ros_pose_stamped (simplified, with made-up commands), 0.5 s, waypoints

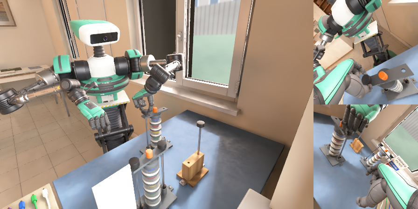R 454 -74 214, 1 -1 -100, 76 64 1, 49, tips 15 3 124, 15 90 125, 6 44 75, -10 40 66, -22 39 59. L 449 137 250, 0 -1 -100, 88 48 -1, 15, tips 15 -26 124, 15 -66 125, 7 -45 63, -10 -42 56, -22 -42 51. Base. Camera 1095 -56 583, -85 33 -41, 38 92 -5
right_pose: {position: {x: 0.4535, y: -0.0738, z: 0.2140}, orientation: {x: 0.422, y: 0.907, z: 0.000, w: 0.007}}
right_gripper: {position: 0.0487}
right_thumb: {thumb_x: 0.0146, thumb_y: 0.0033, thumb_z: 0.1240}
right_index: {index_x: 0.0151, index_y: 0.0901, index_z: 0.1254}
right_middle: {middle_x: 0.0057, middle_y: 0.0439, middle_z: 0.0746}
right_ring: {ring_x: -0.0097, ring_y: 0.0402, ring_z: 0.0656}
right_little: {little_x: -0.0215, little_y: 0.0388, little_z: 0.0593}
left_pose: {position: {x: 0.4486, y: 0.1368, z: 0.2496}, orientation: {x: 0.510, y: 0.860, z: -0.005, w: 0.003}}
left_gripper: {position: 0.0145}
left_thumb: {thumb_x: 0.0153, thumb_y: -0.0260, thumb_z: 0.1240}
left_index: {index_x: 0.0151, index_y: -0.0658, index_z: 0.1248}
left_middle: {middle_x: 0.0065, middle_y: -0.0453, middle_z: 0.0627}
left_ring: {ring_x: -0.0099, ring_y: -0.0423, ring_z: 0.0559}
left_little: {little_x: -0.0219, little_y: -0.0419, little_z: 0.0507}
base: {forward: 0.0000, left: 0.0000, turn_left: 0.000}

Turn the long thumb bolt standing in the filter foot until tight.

right_pose: {position: {x: 0.4532, y: -0.0739, z: 0.2144}, orientation: {x: 0.422, y: 0.907, z: 0.000, w: 0.007}}
right_thumb: {thumb_x: 0.0147, thumb_y: 0.0034, thumb_z: 0.1240}
right_index: {index_x: 0.0152, index_y: 0.0903, index_z: 0.1254}
right_middle: {middle_x: 0.0057, middle_y: 0.0440, middle_z: 0.0747}
right_ring: {ring_x: -0.0097, ring_y: 0.0402, ring_z: 0.0649}
right_little: {little_x: -0.0214, little_y: 0.0389, little_z: 0.0593}
left_pose: {position: {x: 0.4482, y: 0.1366, z: 0.2485}, orientation: {x: 0.827, y: 0.562, z: -0.003, w: 0.002}}
left_gripper: {position: 0.0000}
left_thumb: {thumb_x: 0.0194, thumb_y: -0.0604, thumb_z: 0.1102}
left_index: {index_x: 0.0204, index_y: -0.0338, index_z: 0.1108}
left_middle: {middle_x: 0.0065, middle_y: -0.0449, middle_z: 0.0630}
left_ring: {ring_x: -0.0100, ring_y: -0.0425, ring_z: 0.0558}
left_little: {little_x: -0.0215, little_y: -0.0419, little_z: 0.0505}
